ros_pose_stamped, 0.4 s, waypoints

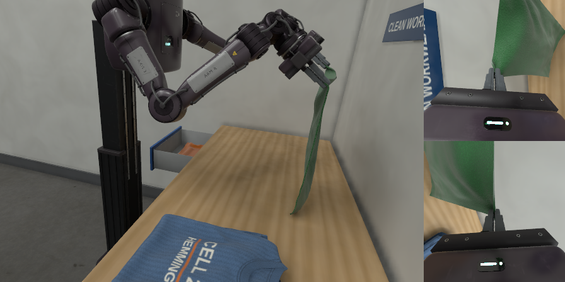R 658 -118 1289, 79 3 -62, 61 -12 78, 2. L 677 138 1325, 73 -41 -55, -54 15 -83, 2. Base. Camera 572 -907 1372, -26 90 -36, 95 30 7
right_pose: {position: {x: 0.6584, y: -0.1183, z: 1.2891}, orientation: {x: 0.668, y: 0.602, z: 0.336, w: 0.281}}
right_gripper: {position: 0.0025}
left_pose: {position: {x: 0.6767, y: 0.1381, z: 1.3250}, orientation: {x: -0.496, y: 0.728, z: -0.425, w: 0.210}}
left_gripper: {position: 0.0024}
base: {forward: 0.0000, left: 0.0000, turn_left: 0.000}

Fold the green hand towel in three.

right_pose: {position: {x: 0.6774, y: -0.1256, z: 1.3170}, orientation: {x: 0.640, y: 0.640, z: 0.304, w: 0.297}}
right_gripper: {position: 0.0000}
left_pose: {position: {x: 0.6801, y: 0.1411, z: 1.3209}, orientation: {x: -0.533, y: 0.698, z: -0.463, w: 0.120}}
left_gripper: {position: 0.0000}
base: {forward: 0.0002, left: 0.0003, turn_left: 0.000}
